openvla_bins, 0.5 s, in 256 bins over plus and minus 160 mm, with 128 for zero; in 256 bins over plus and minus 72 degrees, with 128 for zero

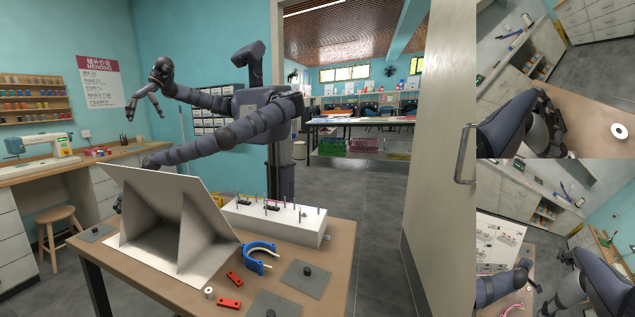R -365 -166 874, 7 97 25, -86 18 -47, 96, tips 15 -12 123, 21 106 124, 4 106 125, -13 107 122, -28 104 102. L -427 222 886, 7 97 25, 89 -17 42, 30, tips 16 -16 107, 16 -78 108, 6 -44 74, -10 -40 66, -21 -39 60. Base. Camera 415, -7 -97 -25

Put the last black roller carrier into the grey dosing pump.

128 128 128 128 128 128 255 128 128 128 128 128 128 128 128 128 128 128 128 128 128 128 128 128 128 128 128 128 53 128 126 128 128 132 128 128 128 128 128 128 128 128 128 128 128 128 128
